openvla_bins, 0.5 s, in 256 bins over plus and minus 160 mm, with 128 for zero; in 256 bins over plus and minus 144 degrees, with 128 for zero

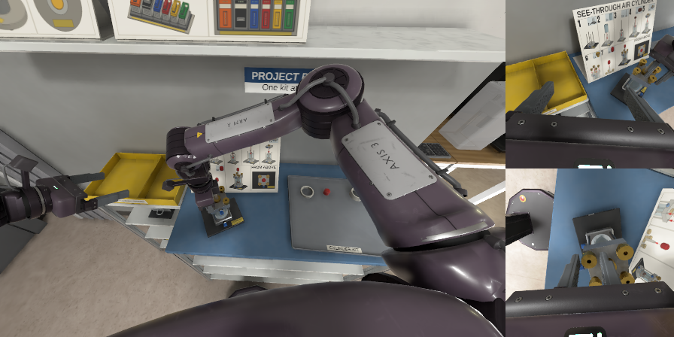R -149 126 584, 0 65 76, -29 -73 62, 30. L -403 47 478, 42 -16 89, 86 39 -33, 110. Base. Camera 705, 0 -65 -76

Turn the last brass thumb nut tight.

130 128 128 128 128 128 71 128 128 128 128 128 128 255 128 128 128
